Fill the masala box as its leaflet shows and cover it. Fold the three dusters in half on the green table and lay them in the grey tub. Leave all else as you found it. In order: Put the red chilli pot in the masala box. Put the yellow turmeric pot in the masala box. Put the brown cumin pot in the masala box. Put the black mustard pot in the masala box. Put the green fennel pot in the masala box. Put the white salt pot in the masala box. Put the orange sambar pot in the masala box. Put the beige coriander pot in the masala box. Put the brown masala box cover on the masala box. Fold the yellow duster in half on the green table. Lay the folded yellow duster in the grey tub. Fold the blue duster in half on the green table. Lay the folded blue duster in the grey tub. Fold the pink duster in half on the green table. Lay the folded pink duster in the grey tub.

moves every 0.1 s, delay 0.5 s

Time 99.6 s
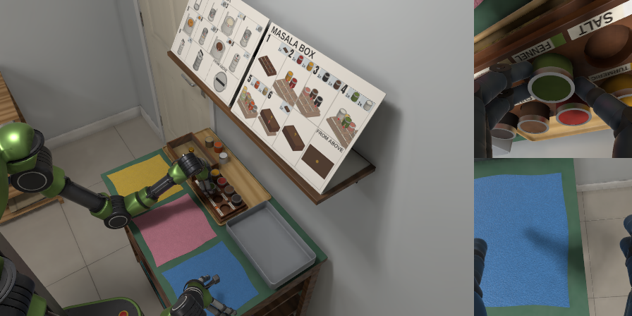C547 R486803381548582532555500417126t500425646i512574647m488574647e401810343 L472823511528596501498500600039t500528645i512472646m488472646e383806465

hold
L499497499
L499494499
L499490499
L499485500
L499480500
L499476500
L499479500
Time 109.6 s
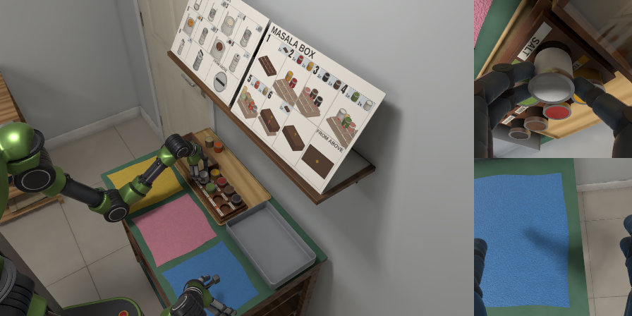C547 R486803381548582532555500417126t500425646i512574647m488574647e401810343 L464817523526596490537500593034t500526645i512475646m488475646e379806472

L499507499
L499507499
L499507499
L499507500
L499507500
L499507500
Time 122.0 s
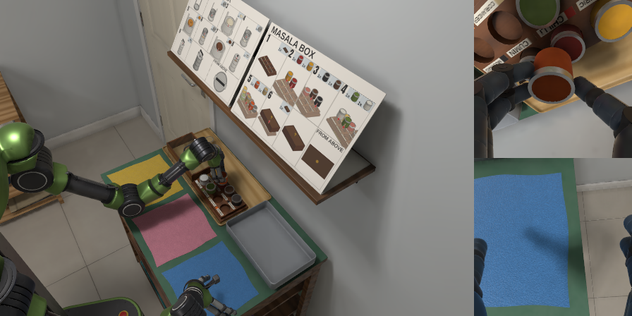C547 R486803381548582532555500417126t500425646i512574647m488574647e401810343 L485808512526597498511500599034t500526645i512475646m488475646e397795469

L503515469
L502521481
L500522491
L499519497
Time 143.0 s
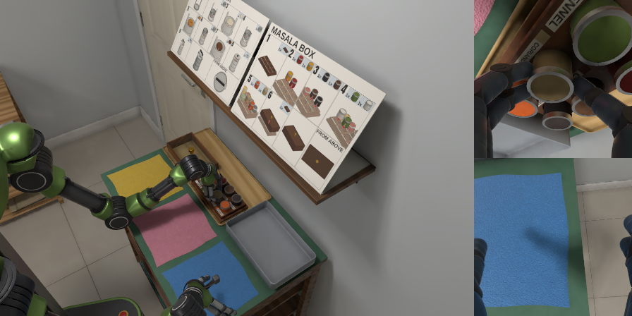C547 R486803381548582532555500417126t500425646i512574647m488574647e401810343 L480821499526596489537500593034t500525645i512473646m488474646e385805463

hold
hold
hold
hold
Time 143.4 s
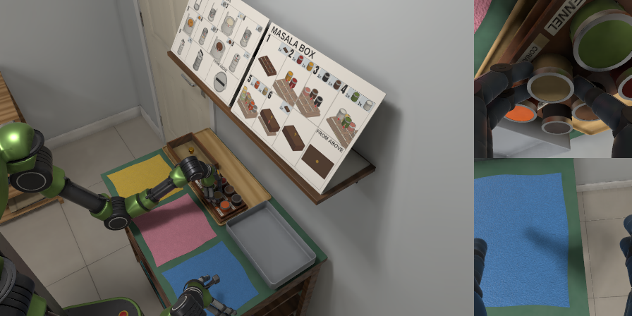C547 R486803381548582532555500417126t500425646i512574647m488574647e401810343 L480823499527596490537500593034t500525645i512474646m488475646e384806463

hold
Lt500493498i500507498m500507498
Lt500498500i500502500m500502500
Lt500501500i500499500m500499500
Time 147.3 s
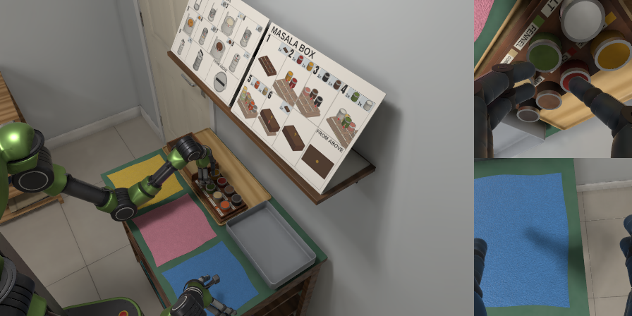C547 R486803381548582532555500417126t500425646i512574647m488574647e401810343 L472810515520598493532500595033t500525645i512475646m488475646e389801471

L478494543503496506500
L477494543502496506500
L478494543502497506500
L477496543502496506500
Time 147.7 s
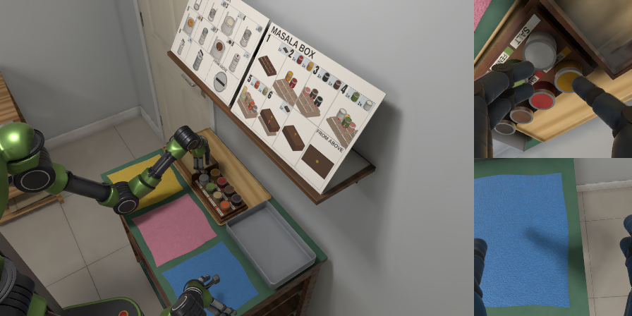C547 R486803381548582532555500417126t500425646i512574647m488574647e401810343 L465809529514599495529501596036t500527646i512474647m488475646e389799477

L478497542502496506500
L480502537502497504500
L482505531
L486508522
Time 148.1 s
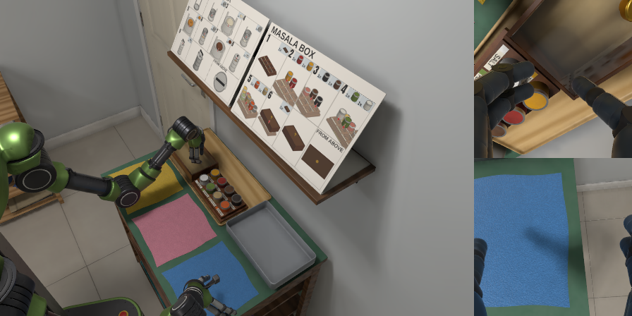C547 R486803381548582532555500417126t500425646i512574647m488574647e401810343 L458807542507600498524500597036t500527646i512474647m488475646e389796483

L489509515
L493507509
hold
hold
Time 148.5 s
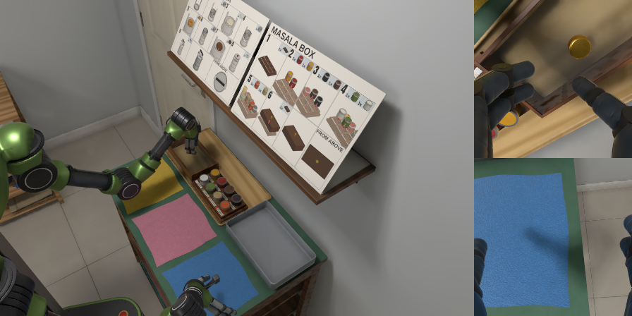C547 R486803381548582532555500417126t500425646i512574647m488574647e401810343 L451807556501600499521500598036t500527646i512474647m488475646e389792490

L499499499
hold
hold
hold
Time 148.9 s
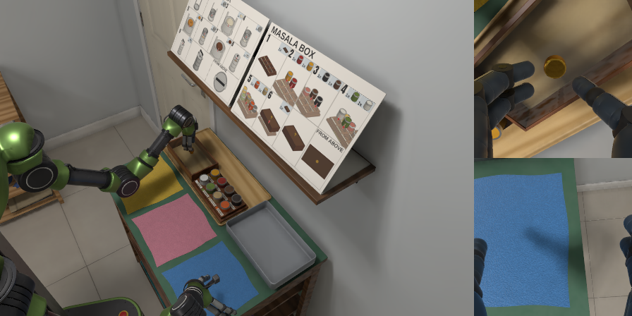C547 R486803381548582532555500417126t500425646i512574647m488574647e401810343 L447809562500600500520500598036t500527646i512474647m488475646e387792492

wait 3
L499500499500500501500
L499502499
L499504500
L499505501
L499506501
L499506500
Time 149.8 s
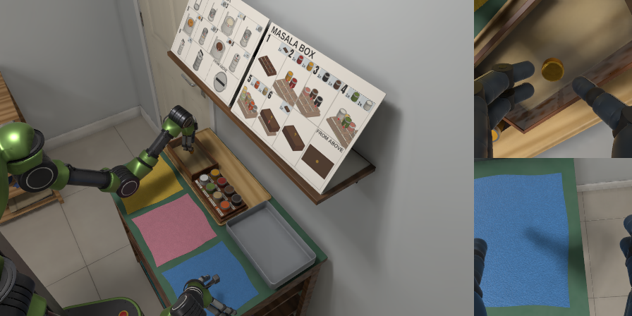C547 R486803381548582532555500417126t500425646i512574647m488574647e401810343 L447810562500600500520500598036t500527646i512474647m488475646e387793492

L499507499
L499507499
L499507499
L499507499
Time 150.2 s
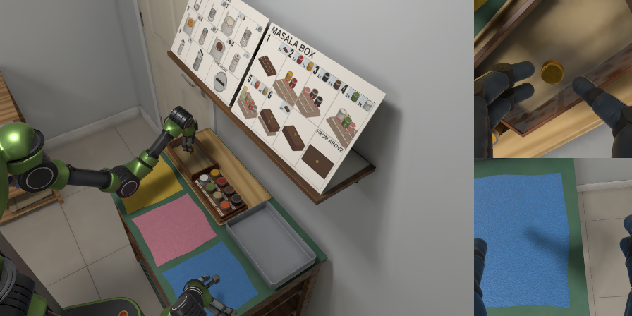C547 R486803381548582532555500417126t500425646i512574647m488574647e401810343 L447811563499600500520500598036t500527646i512474647m488475646e387793492

L499507499
L499507499
L499507499
L499505499
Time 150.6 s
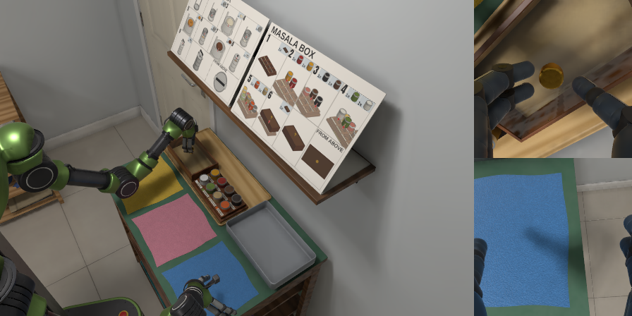C547 R486803381548582532555500417126t500425646i512574647m488574647e401810343 L447814563499600500520500598036t500527646i512474647m488475646e386793491

hold
hold
hold
Lt500498500i500502500m500501501
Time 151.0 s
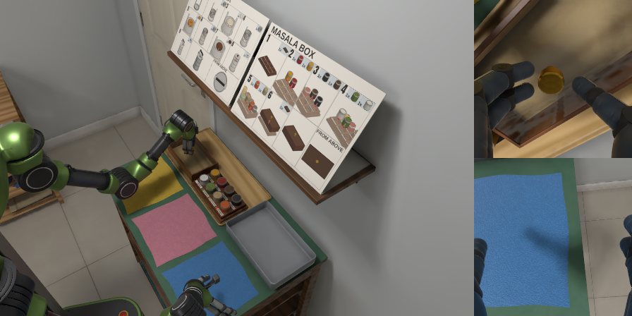C547 R486803381548582532555500417126t500425646i512574647m488574647e401810343 L447816563499600500520500598036t500527646i512474647m488475646e386794491

Lt500489500i500510500m500509501
Lt500487500i500512500m500512500
Lt500488500i500512500m500513500
Lt500495498i500504499m500504499
Lt500487493i500509495m500510495
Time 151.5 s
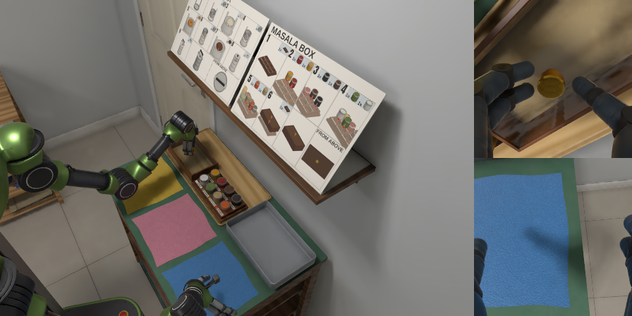C547 R486803381548582532555500417126t500425646i512574647m488574647e401810343 L447818563499600500520500598036t500527646i512474647m488474646e385794491

Lt500478488i500516492m500517492
Lt500477488i500517492m500518492
Lt500476487i500518492m500519491
Li500519492m500520491
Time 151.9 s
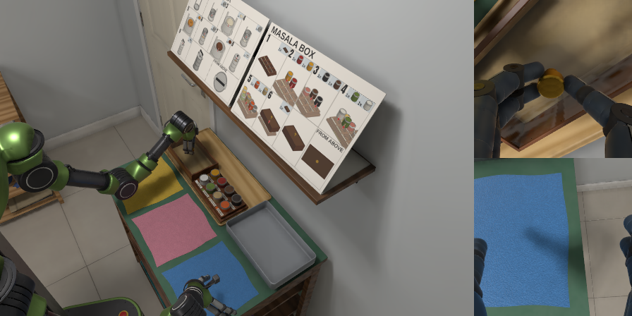C547 R486803381548582532555500417126t500425646i512574647m488574647e401810343 L447817563499600500520500598018t500518647i512483648m488483648e385794491

hold
Lt500477488
hold
hold
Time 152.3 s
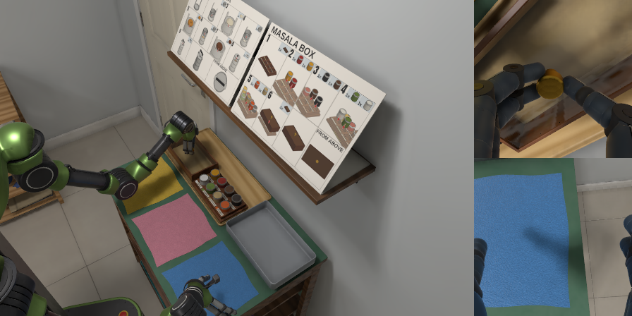C547 R486803381548582532555500417126t500425646i512574647m488574647e401810343 L447818563499600500520500598015t500516644i512484646m488483646e385794491

L499495499
L499491499
L499486499
L499481499
L499476499
L499471499
L499465499
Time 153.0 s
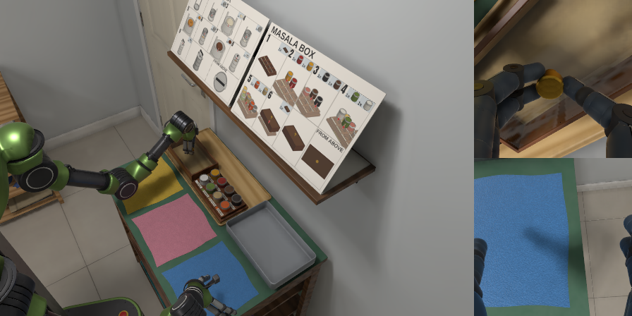C547 R486803381548582532555500417126t500425646i512574647m488574647e401810343 L447818563499600500520500598015t500516644i512484646m488483646e385794491

L500462498
L504466490
L509473482
L514483474
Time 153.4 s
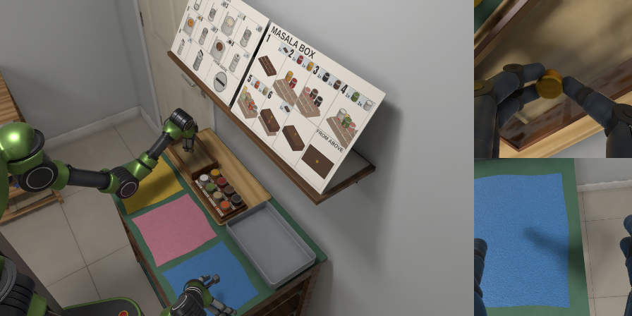C547 R486803381548582532555500417126t500425646i512574647m488574647e401810343 L447813563499600500520500598015t500516644i512484646m488483646e386793492

L517490469
L519495466
L520497464
L520498464
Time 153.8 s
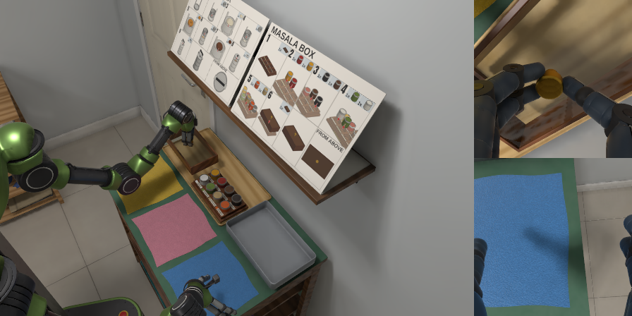C547 R486803381548582532555500417126t500425646i512574647m488574647e401810343 L447803562499600500520500598015t500516644i512484646m488483646e389790494

L520499464
L520499464
L520498464
L520498464
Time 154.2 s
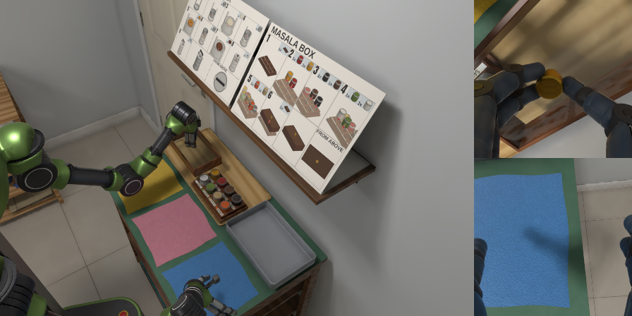C547 R486803381548582532555500417126t500425646i512574647m488574647e401810343 L452799554499600500520500598015t500516644i512484646m488483646e392789491

L520498465t500478489
L520498464
L520498465
L520498464
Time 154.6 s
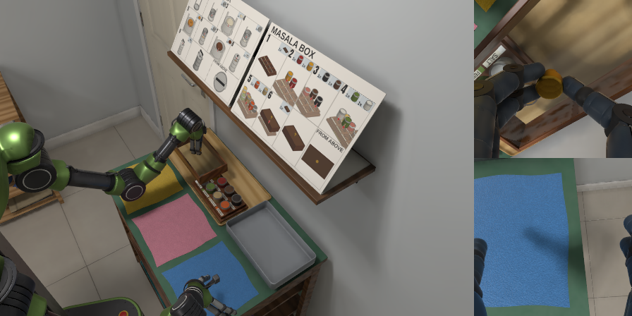C547 R486803381548582532555500417126t500425646i512574647m488574647e401810343 L459799543499600500520500598015t500516644i512484646m488483646e395790485

L520499464
L520499464
L520499465
L518499468
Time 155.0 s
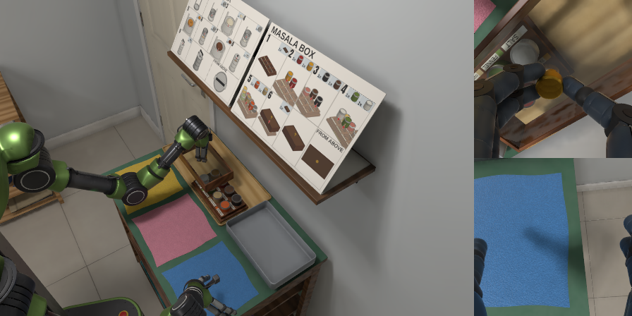C547 R486803381548582532555500417126t500425646i512574647m488574647e401810343 L466799533499600500520500598015t500516644i512484646m488483646e399790480

L516500471
L514501475
L511503480
L509503484
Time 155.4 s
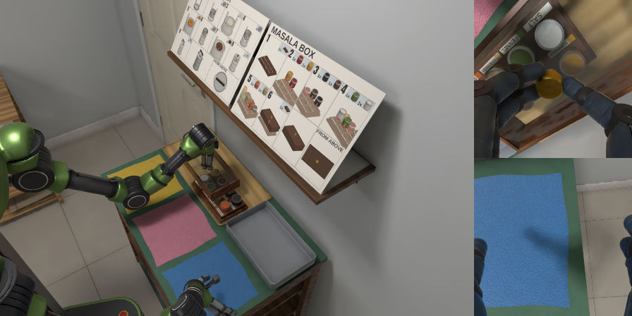C547 R486803381548582532555500417126t500425646i512574647m488574647e401810343 L472799522499600500520500598015t500516644i512484646m488483646e402789475

L506503489
L504501493
L501500496
hold
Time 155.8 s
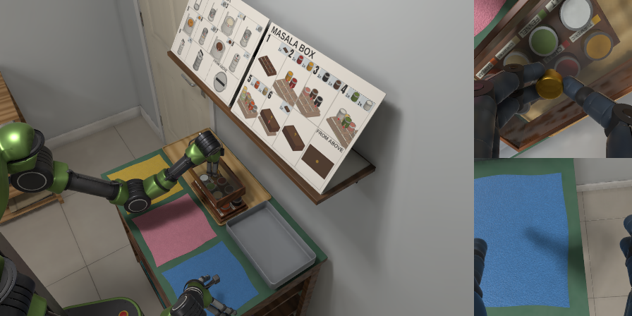C547 R486803381548582532555500417126t500425646i512574647m488574647e401810343 L478800512499600500520500598015t500516644i512484646m488483646e405788470

hold
hold
hold
Lt500478490i500520491m500521491
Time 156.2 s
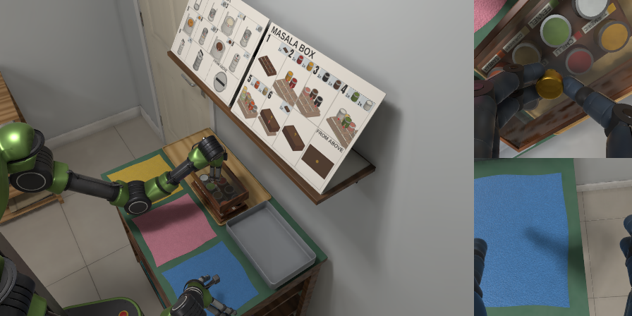C547 R486803381548582532555500417126t500425646i512574647m488574647e401810343 L481801508499600500520500598015t500516644i512484646m488483646e406788468

hold
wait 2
L498499501499500500500
L498501501498500500500
L498504502496500500500
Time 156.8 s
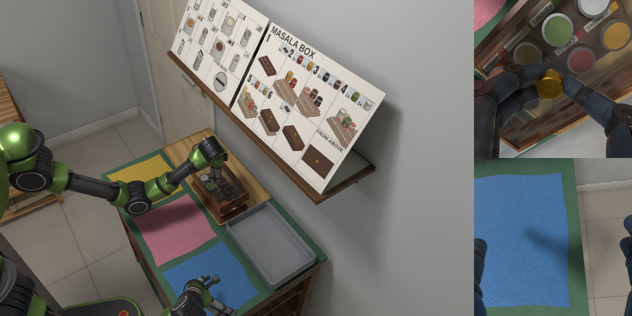C547 R486803381548582532555500417126t500425646i512574647m488574647e401810343 L481801508499600500520500598015t500516644i512484646m488483646e406788468

L498505502496500500500
L498506501
L499506501
L499506500
L499506500
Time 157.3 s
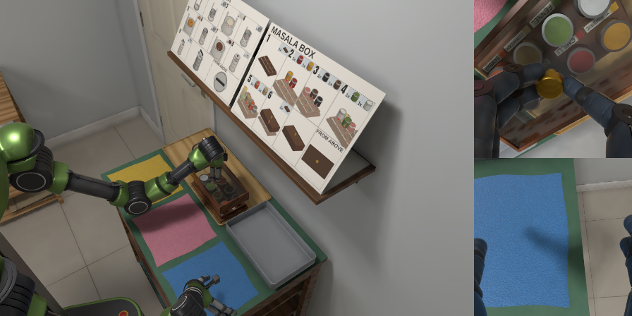C547 R486803381548582532555500417126t500425646i512574647m488574647e401810343 L481802508499600499520501598015t500516644i512484646m488483646e406788468

L499506499
L499506499500500500500
L499506499
L499506500
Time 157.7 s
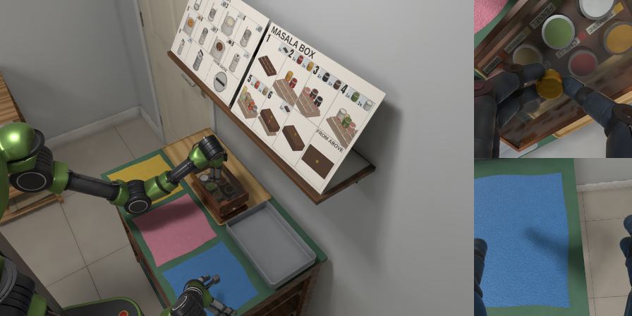C547 R486803381548582532555500417126t500425646i512574647m488574647e401810343 L481804509499600496520504598015t500516644i512484646m488483646e405788469

L499506500
L499506500
hold
L499502499
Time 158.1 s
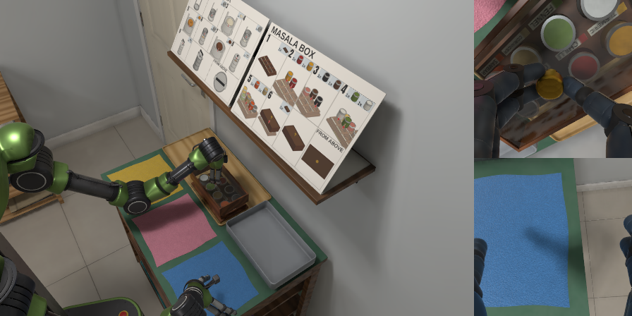C547 R486803381548582532555500417126t500425646i512574647m488574647e401810343 L481806509499600496520504598015t500516644i512484646m488483646e404789469

hold
hold
hold
hold
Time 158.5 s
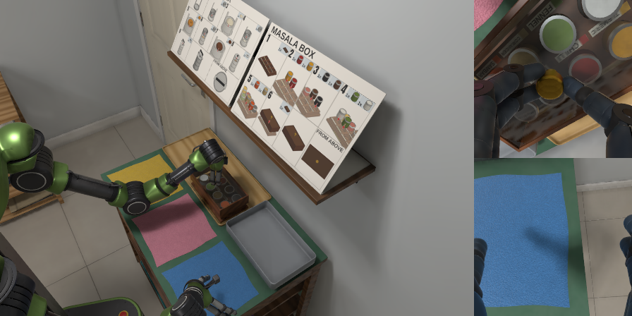C547 R486803381548582532555500417126t500425646i512574647m488574647e401810343 L481809509499600496520504598015t500516644i512484646m488483646e404790469

L498500500
L498502500
L499504500
L499505500
L499506500
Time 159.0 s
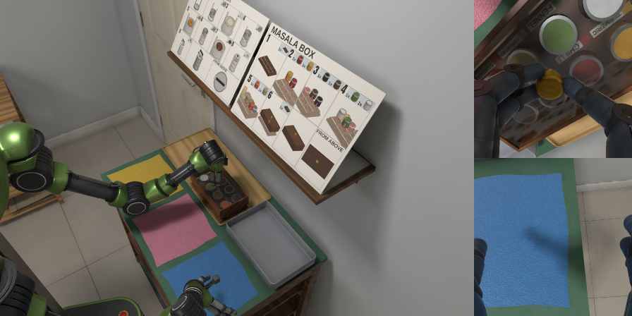C547 R486803381548582532555500417126t500425646i512574647m488574647e401810343 L481810509499600496520504598015t500516644i512484646m488483646e403790469

L499506499
L499506499
L499505499t500479490m500521490
L499504500
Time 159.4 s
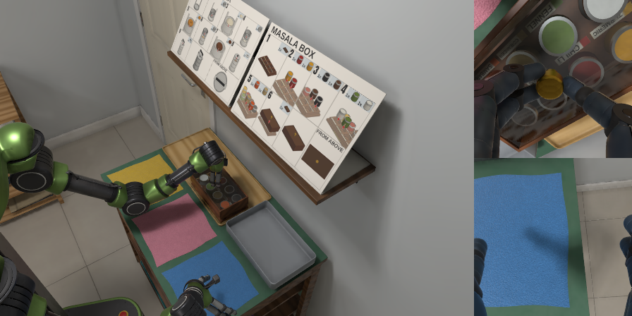C547 R486803381548582532555500417126t500425646i512574647m488574647e401810343 L481811509499600496520504598015t500516644i512484646m488483646e403791469

L499504500
L499503500
L499503500
L499503499
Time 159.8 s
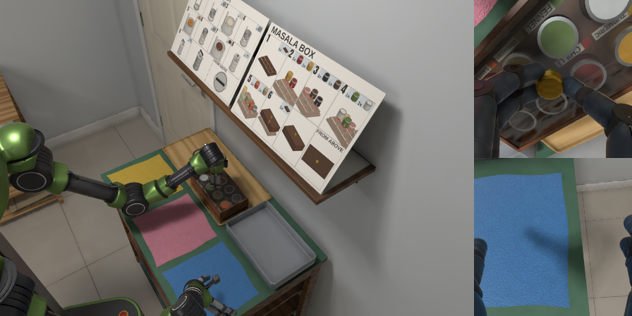C547 R486803381548582532555500417126t500425646i512574647m488574647e401810343 L481813509499600496520504598015t500516644i512484646m488483646e402791469

L499504499
L499505499
hold
L499499500
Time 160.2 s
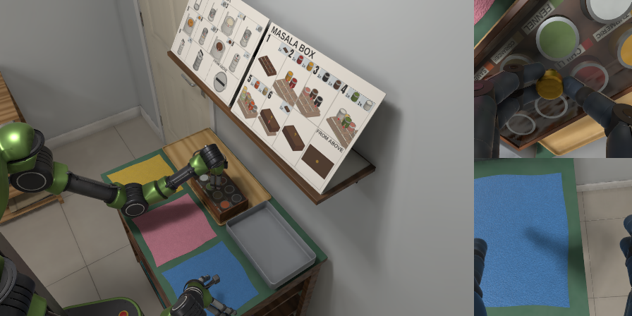C547 R486803381548582532555500417126t500425646i512574647m488574647e401810343 L481815509499600496520504598015t500516644i512484646m488483646e402792468

hold
hold
hold
hold
hold
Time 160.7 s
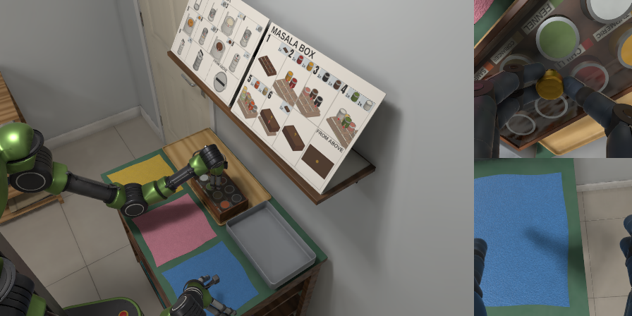C547 R486803381548582532555500417126t500425646i512574647m488574647e401810343 L481815509499600496520504598015t500516644i512484646m488484646e402792468

L499500500t500485494i500514494m500515494
Lt500496499i500504499m500505499
Lt500501500i500499500m500499500
Lt500502500i500498500m500498500
Lt500503500i500497500m500497500
Lt500504500i500495500m500496500
Lt500510500i500490500m500491500
Lt500509501
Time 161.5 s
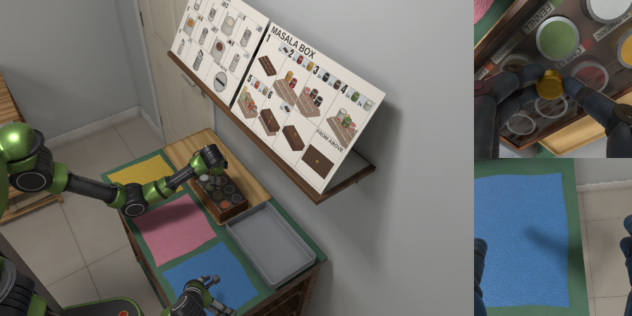C547 R486803381548582532555500417126t500425646i512574647m488574647e401810343 L481815509499600496520504598017t500517645i512483646m488483646e402792468

hold
hold
L499499499
hold
L499498499
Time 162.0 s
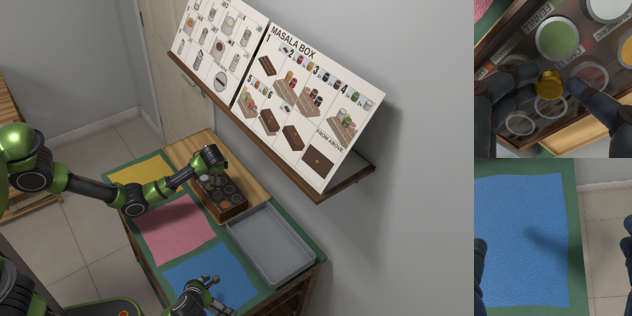C547 R486803381548582532555500417126t500425646i512574647m488574647e401810343 L481815509499600496520504598028t500522645i512478646m488478646e402792468

L499496500
L499493500
L499488500
L499484500
L499479500
L499475499
